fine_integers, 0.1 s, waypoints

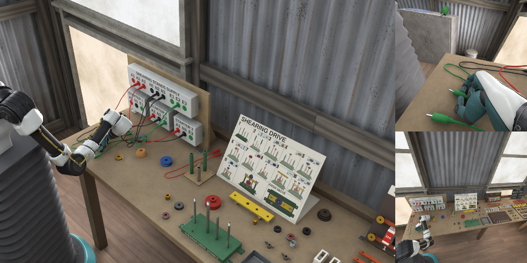R 366 -192 -5, -43 21 -88, 43 90 0, 0, tips 19 36 105, 19 58 106, 7 43 67, -9 40 59, -21 40 54. Base. Camera -830 -1340 1271, 72 36 -59, 44 -90 0
36579,-19172,-526,-5765,-25877,-1534,0,1875,3590,10466,1904,5820,10617,674,4332,6692,-942,4016,5901,-2110,4006,5384,0,0,0

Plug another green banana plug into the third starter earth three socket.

36870,-19331,874,-5751,-25875,-1521,16,1880,4343,10129,2024,5015,10241,675,4435,6321,-944,4107,5700,-2129,4172,5075,-19,5,-4
